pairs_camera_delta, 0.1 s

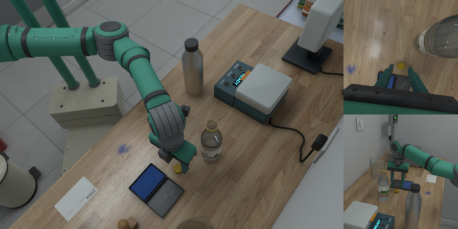R 17 156 869, 11 52 84, 80 46 -38, 52. Camera 862, -11 -53 -84

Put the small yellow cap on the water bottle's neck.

position x=+3 y=+12 z=+18 rotation rx=-0.3 ry=+0.3 rz=-0.2 grip=-4
